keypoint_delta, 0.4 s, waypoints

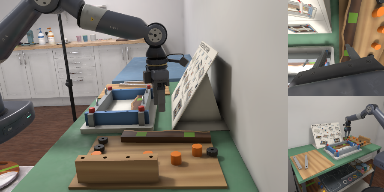R 32 271 812, 0 100 0, 17 0 -99, 64. Base. Camera 379, -2 28 96, 100 7 0

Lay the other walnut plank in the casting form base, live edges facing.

R527523452524500501477500499 B500500500
